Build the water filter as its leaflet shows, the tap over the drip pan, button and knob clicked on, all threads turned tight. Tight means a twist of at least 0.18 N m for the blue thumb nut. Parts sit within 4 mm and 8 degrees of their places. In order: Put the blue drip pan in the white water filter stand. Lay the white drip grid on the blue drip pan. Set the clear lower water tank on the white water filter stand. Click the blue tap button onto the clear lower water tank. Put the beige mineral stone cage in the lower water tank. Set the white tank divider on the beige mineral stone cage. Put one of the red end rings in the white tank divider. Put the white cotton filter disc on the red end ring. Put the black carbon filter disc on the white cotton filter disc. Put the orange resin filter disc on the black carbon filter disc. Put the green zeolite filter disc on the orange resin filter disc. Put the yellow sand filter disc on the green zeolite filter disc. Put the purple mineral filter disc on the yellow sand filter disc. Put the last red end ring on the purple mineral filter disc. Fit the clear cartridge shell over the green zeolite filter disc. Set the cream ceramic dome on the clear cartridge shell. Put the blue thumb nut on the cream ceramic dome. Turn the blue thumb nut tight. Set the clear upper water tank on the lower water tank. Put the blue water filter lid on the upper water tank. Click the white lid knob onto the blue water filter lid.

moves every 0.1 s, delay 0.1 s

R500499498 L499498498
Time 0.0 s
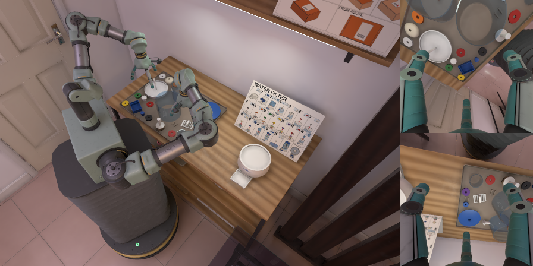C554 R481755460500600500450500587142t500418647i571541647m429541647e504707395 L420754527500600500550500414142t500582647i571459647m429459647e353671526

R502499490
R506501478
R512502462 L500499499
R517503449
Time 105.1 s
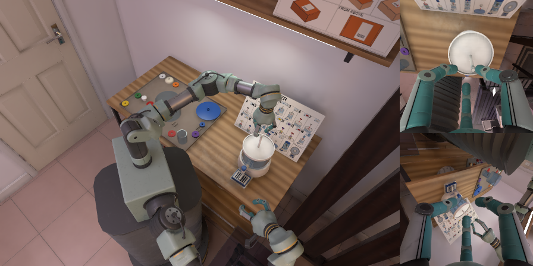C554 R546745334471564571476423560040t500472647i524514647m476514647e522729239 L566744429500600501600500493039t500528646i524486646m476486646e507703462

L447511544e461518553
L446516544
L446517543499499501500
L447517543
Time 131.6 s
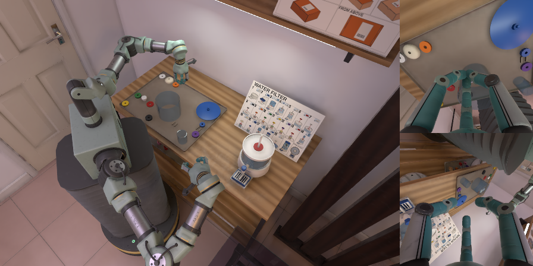C554 R491745380471564571476424560040t500472647i524514647m476514647e469730285 L470773539500600501587500451000t500507647i504495647m492496647e400715547

L538474443500499500500i495504497
L538474443m505503497
L538474443
L538474443
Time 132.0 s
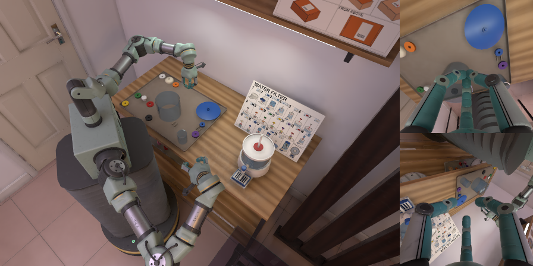C554 R491745380471564571476423560040t500472647i524514647m476514647e468729285 L483765520500600501587500451000t500507647i504495647m492496647e416711541

L537474443
L538474443
L537474443t500496498i496503497
L538474443
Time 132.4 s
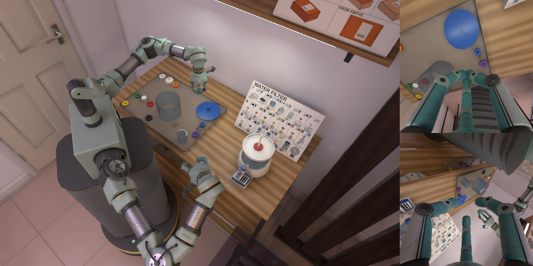C554 R491745380471564571476423560040t500472647i524514647m476514647e468729285 L496757502500600501587501451000t500507647i504495647m492496647e432705529

L537474444
L537474444
L537475445
L534476449
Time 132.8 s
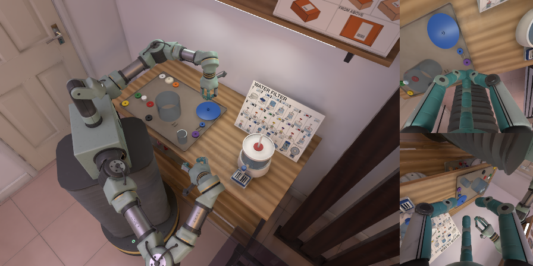C554 R491745380471564571476423560040t500472647i524514647m476514647e468729285 L510749483500600501587501451000t500507647i505495647m492496647e446699512

L528480457
L519485470
hold
L502496495m504503497
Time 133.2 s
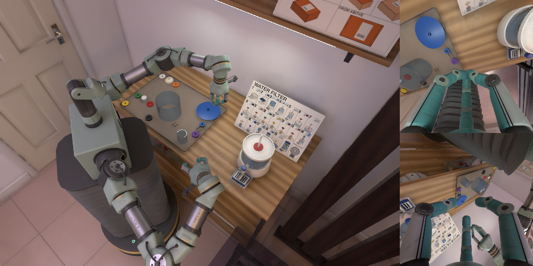C554 R491745380471564571476423560040t500472647i524514647m476514647e468729285 L521742467500600501587501451000t500507647i505495647m492496647e456694493

Li496503497
hold
hold
Li496503498
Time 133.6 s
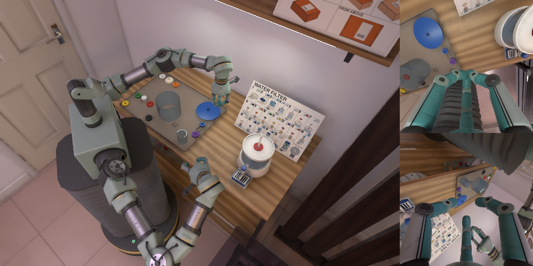C554 R491745380471564571476423560040t500472647i524514647m476514647e469730285 L522741466500600501587500451000t500507647i505495647m492496647e456694491

Lt500497498
L497500501
L496500502
hold
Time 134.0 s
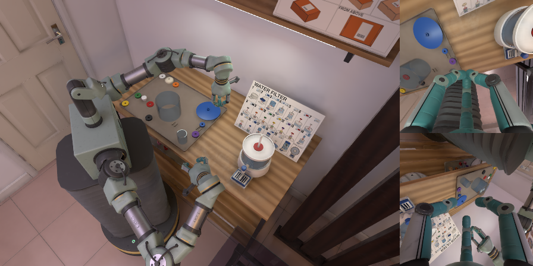C554 R491745380471564571476423560040t500472647i524514647m476514647e468729285 L522741466500600501587500451000t500507647i504495647m492496646e456694491

hold
hold
hold
L497484502t500499498i498501498m503501498
L494472506t500508500i507496500m496497500
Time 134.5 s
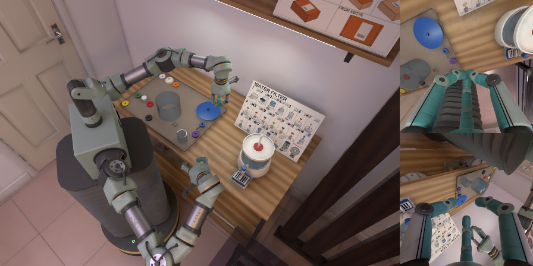C554 R491745380471564571476423560040t500472647i524514647m476514647e468729285 L521741466500600501587500452000t500507647i504495647m491497646e456694492

L484471520499501500500t500517500i516491500m488493500
L473484536499503500500t500519500i518490500m486491500e481494536
L465502549500504500500t500513500
L462515555500504500500t500505500i507497501
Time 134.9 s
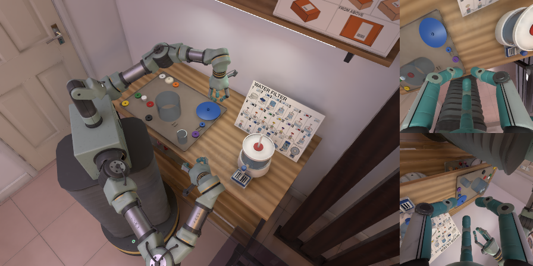C554 R491745379471564571476423560040t500472647i524514647m476514647e468729285 L518734471500600500587500451024t500522647i516489646m483491646e452689496

L462523555500504500500i502500500
L461526554500504500500m500499500
L461526552500504500500t500499500
L461526552500504501500
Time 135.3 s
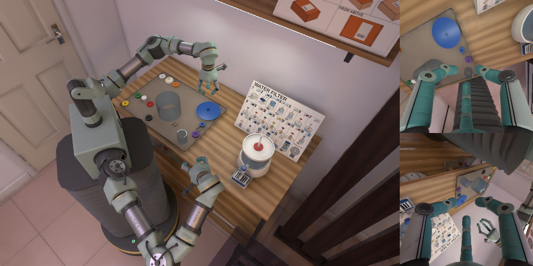C554 R491745380471564571476423560040t500472647i524514647m476514647e469730285 L506740489501600500584500446037t500527647i522486647m477487646e441694516

L462526553500504501500
L462526554500504501500i500501500
L462526554500504500500t500499500
L461527554500504500500
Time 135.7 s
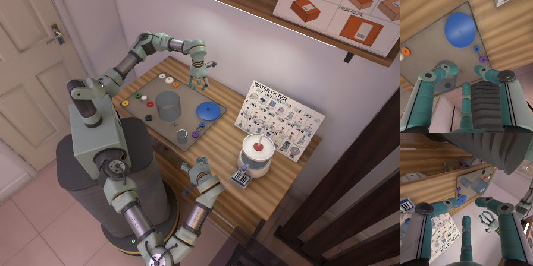C554 R491745380471564571476423560040t500472647i524514647m476514647e468730285 L493749506500600500582500442036t500526647i522486646m478487646e427699531

L461526553500504500500e456522530
L461526553500504500500
L462526553500504500500
L462526554500504500500
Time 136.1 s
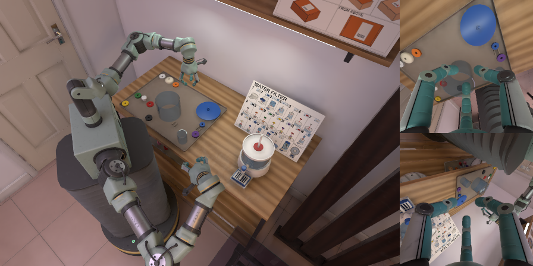C554 R491745380471564571476423560040t500472647i524514647m476514647e468730285 L480758524500600500579500439035t500525647i522487646m478487646e412706542

L462526553500504500500
L462526553500504500500
L462526553500504500500
L462526553500504500500
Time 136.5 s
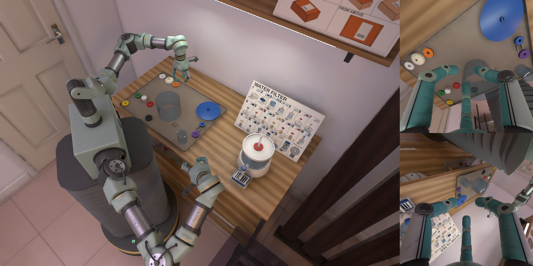C554 R491745380471564571476423560040t500472647i524514647m476514647e468730285 L468767541500600500576500435035t500525647i522487646m478487646e397712548

L462526553500504500500
L462526553500504500500
L462526553501504500500
L462526553501504500500
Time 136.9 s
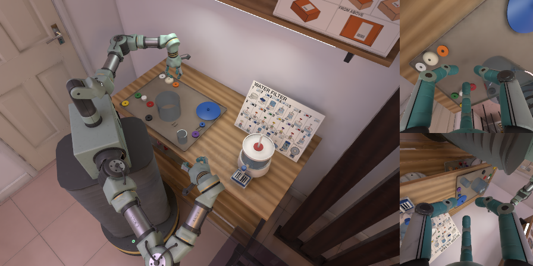C554 R491745380471564571476423560040t500472647i524514647m476514647e468730285 L456776559500600499573499431035t500525647i522487646m478487646e385716550

L462526553501504500500
L463526553500504500500
L462526552500504500500
L462526552500503500500
